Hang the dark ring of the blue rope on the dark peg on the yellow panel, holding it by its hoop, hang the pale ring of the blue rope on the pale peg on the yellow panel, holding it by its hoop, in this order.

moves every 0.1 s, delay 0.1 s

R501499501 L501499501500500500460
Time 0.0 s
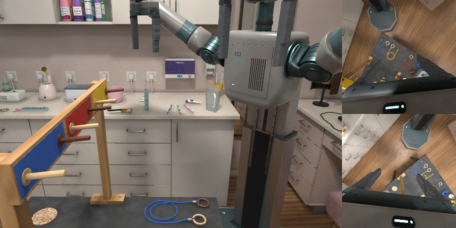C521 R478527501500600500564500424128e469475585 L547520389500600500565500424128e630468380

L500505505500500500460
L499513511500500500463
L498525519
L496536526e492506496
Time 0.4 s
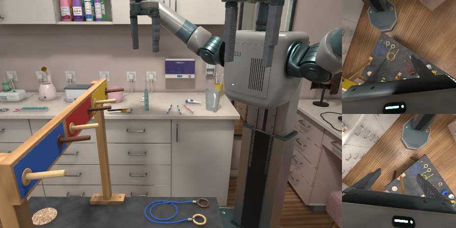C521 R478527501500600500564500424128e469475585 L546522391500600500565500424076e629469379

L495549533e488508495
L493561539e482510494
L493569543500501500500e476513493
L493573544e470514494
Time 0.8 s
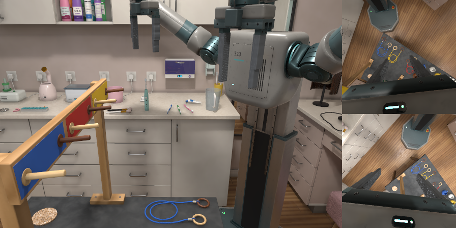C521 R478527501500600500564500424128e469475585 L544538401500600500565499424076e627471378

L493575544e464515495
L493576542501501501500e460518495
L494577541e455520497
L494577540501501501500e451524498
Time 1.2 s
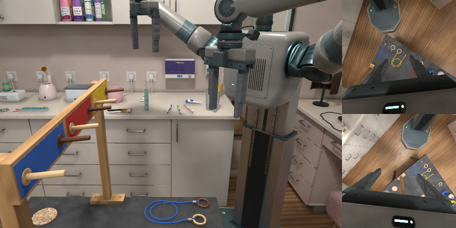C521 R478527502500600500564500424128e469475585 L541562414501600499564499423076e616475377

L494578538e446527500
L494579537501501501500e443532502
L495580535e441537504
L495580534501501501500e440543507
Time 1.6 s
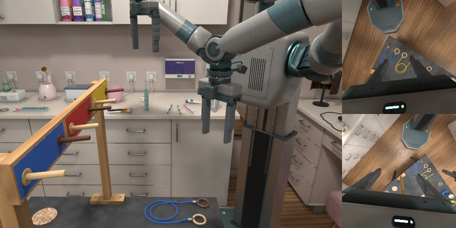C521 R478527502500600500564500424128e469474585 L539587426501600500563499423076e599482377

L496581532e441549508
R502499500 L496581530500501501500e443555509
L496582528e447561510
L496583525500501501500e452567511
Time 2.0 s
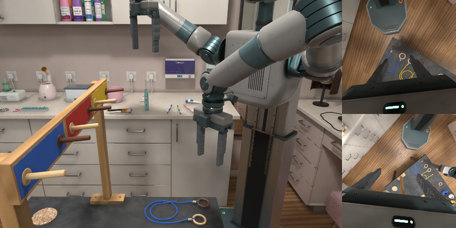C521 R478527502500600500564500424128e469474585 L537613436501600500563499422076e580496379

L497581522e465578505
L498576518e477580501
L500567513e487575500
L500557508e497568498
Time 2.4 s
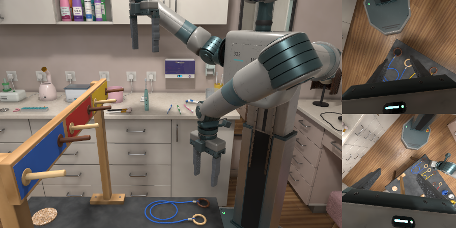C521 R478527502500600500564500424128e469475585 L535639443501600500562500422076e567519382

L500544505e503557497
L501532503
L501520501
hold
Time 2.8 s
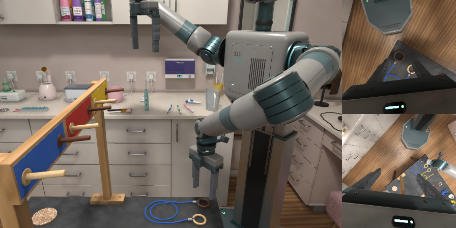C521 R478527502500600500564500424128e469474585 L535653445500600500562500422076e566538381

hold
hold
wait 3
L502498500
hold
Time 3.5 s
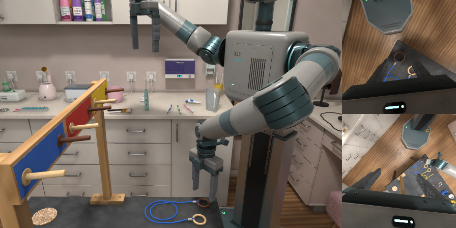C521 R478527502500600500564500424128e469474585 L535655445500600500562500422076e566541381

hold
L502499499
hold
hold
hold
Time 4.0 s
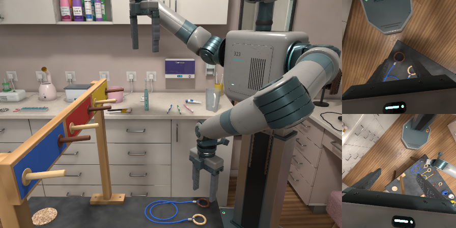C521 R478527502500600500564500424128e469474585 L535655445500600500562500422076e567541381

L501505500
L501510501
L501517501500501500500
L501521500
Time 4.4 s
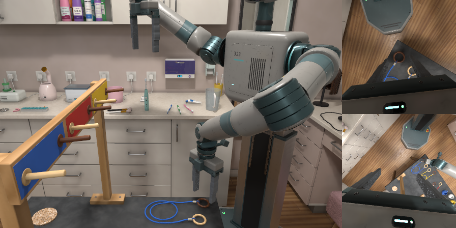C521 R478527502500600500564500424128e469474585 L535656445500600500562500422076e567542381

L501522500
L501519500e505523500
L501514500e508522498
L501510500e509520497
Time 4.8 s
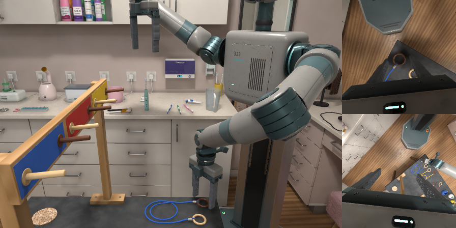C521 R478527502500600500564500424128e469474585 L535663445500600500561500421076e567547382

Le507513497
hold
hold
hold
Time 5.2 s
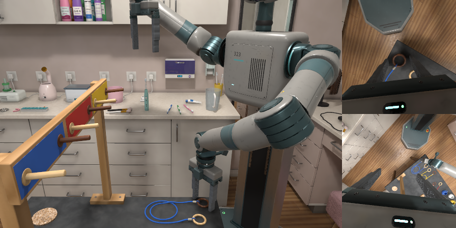C521 R478527502500600500564500424128e469475585 L535665445500600500562500421076e569552381

hold
L502499500500500500466
hold
hold
hold
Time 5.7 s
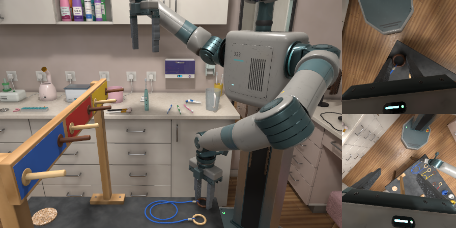C521 R478527502500600500564500424128e469475585 L535665445500600500561500421050e569553381

hold
hold
L501500500500500500490
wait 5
L501491500
L501481500501499500500
L500467500503496501500
L499456500505492502500
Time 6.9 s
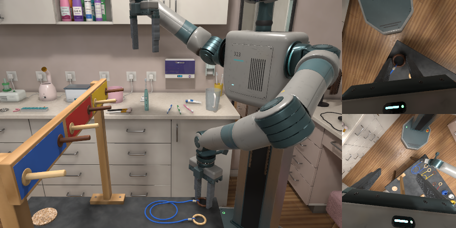C521 R478527502500600500564500424128e469475585 L535663445500600500562500421050e569551381

L498447500509486504500
L497442501514479505500e539471472
L495440501518474506500e548475470
L493438501520471507500e553478471
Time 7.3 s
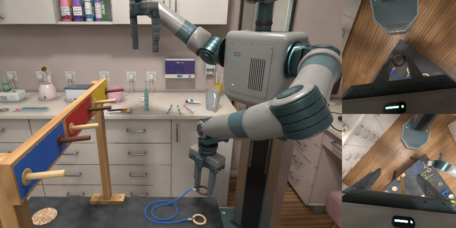C521 R478527502500600500564500424128e469475585 L534648445496600508571508430050e576543375

L491437501520470507500
L489436501520470508500
L487437502521469508500
L485438502521469508500e550491483
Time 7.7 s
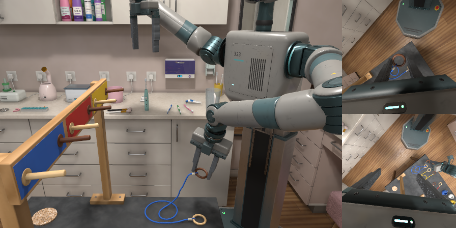C521 R478527501500600500564500424128e469475585 L532629445483595525588526460050e593536366

L483438502521469508500e544492487
L481438502521469507500e538493490
L479439503521470507500e533497492
L478439503521470508500e528500495
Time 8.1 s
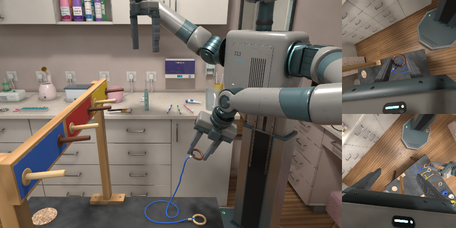C521 R478527501500600500564500424128e469475585 L526609445465586536592538498050e607533361

L475441503521469508500e520504497
Re499501499 L474442503521469508500e513507498
L471443503521469508500e504511500
L469443503520469508500e496512500
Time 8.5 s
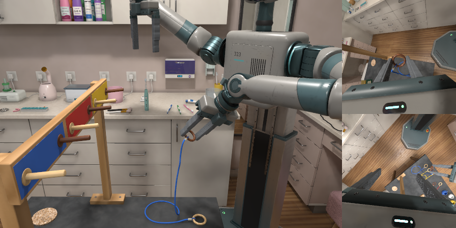C521 R478527501500600500564500424128e469475585 L518591446445574539583541538050e615533360

L466445503520469508500e486515502
L463447503520469508500e475516505
L460450503521469509500e464518510
L457452503521468509500
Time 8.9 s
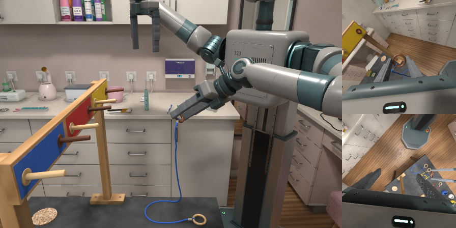C521 R478527501500600500564500424128e469474585 L508574447428561533561535571050e611537361

L455455503521468509500
L452458502520469508500
L449464502519471508500
L448471502517473507500e438515530
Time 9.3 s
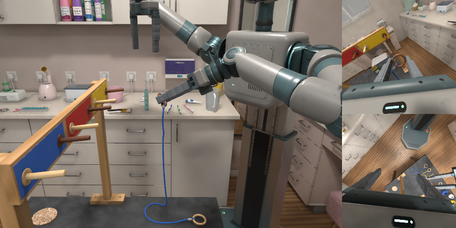C521 R478527501500600500564500424128e469475585 L494559447414549518531520593050e595542365

L449480502513479506500
L454488502508486504500
L463494501
L474497500
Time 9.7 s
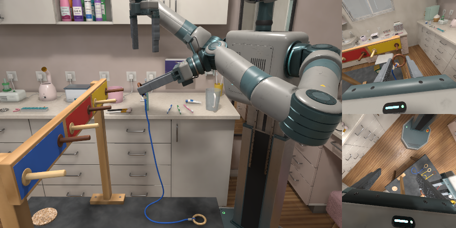C521 R478527502500600500564500424128e469474585 L477552448409542503506506600050e577546375

L486499500
hold
hold
L501499500
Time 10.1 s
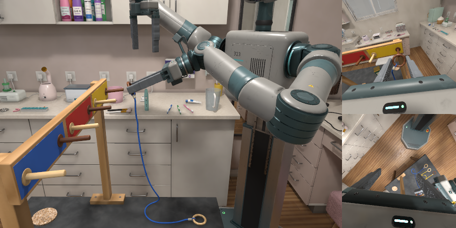C521 R478527502500600500564500424128e469474585 L470552448409541501503505600050e573547377

hold
hold
hold
hold
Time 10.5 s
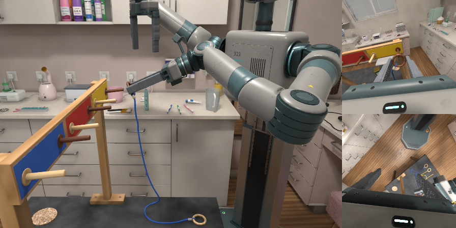C521 R478527502500600500564500424128e469474585 L470552448409541501503505600050e573547378

hold
hold
hold
L496499500
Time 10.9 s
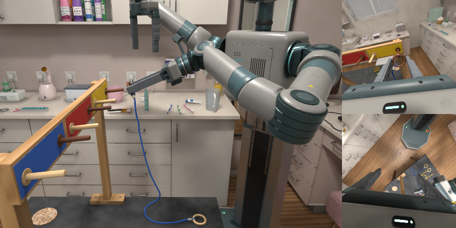C521 R478527502500600500564500424128e469474585 L470552448409541501503505600050e573547378

L490499499
L483500499
L478501500
L475503500e489501508
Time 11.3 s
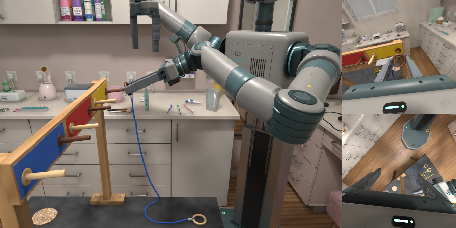C521 R478527502500600500564500424128e469474585 L467552448409541501503505600050e572547378

L475505500e488503510
L478506500e491503507
L483508500e493504506
L490508500e496507505
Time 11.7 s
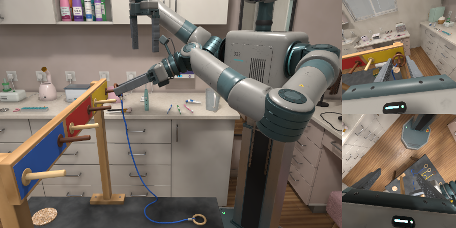C521 R478527502500600500564500424128e469474585 L458553448409541501503505600050e568548381

L495506500e498506503
L499504500
hold
hold
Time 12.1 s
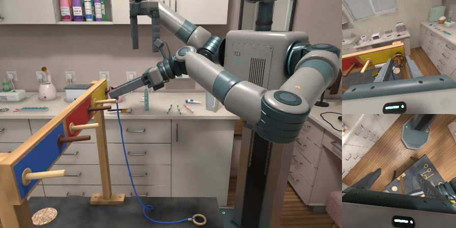C521 R478527502500600500564500424128e469474585 L455556448409541501503505600050e567549382

hold
hold
hold
hold
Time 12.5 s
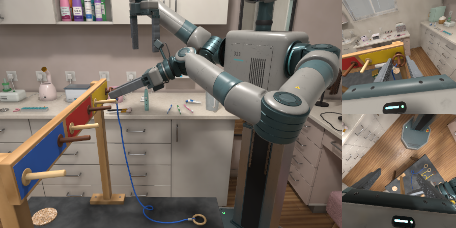C521 R478527502500600500564500424128e469474585 L455556448409540501503505600050e567549382

L502499500501499500526
hold
hold
L501498500500500500500
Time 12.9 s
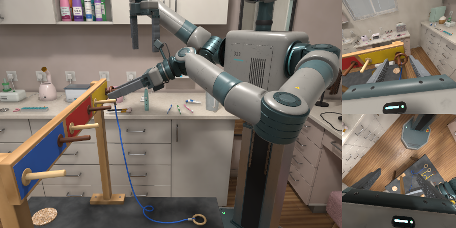C521 R478527502500600500564500424128e469474585 L455556448409541501503505600076e567550382

hold
hold
L502499500
hold
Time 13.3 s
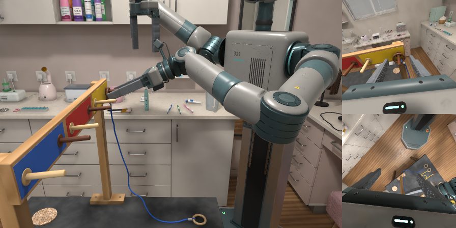C521 R478527502500600500564500424128e469474585 L455556448409541501503505600076e567550382

hold
hold
hold
hold
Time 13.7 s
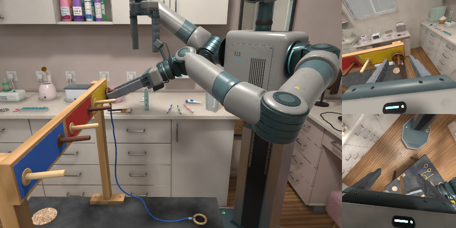C521 R478527502500600500564500424128e469474585 L455556448409541501503505600076e567550382

hold
hold
hold
hold
